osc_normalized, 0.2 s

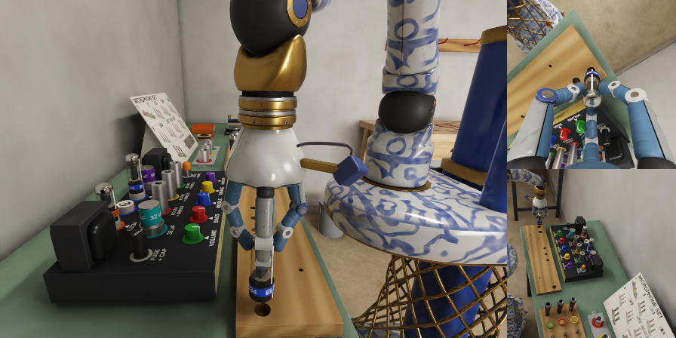R 407 307 127, 0 0 -100, 91 42 0, 25, tips 0 -19 147, 18 11 147, -19 11 146. Base. Camera 435 577 318, -5 -95 -32, -100 5 1

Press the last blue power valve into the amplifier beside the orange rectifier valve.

[0.070, -0.060, 0.249, -0.001, 0.011, 0.042, 0.85, 0.000, 0.000, 0.000, 0.000, 0.000, 0.000, 0.000, 0.000, 0.000, 0.000, 0.000, 0.000]
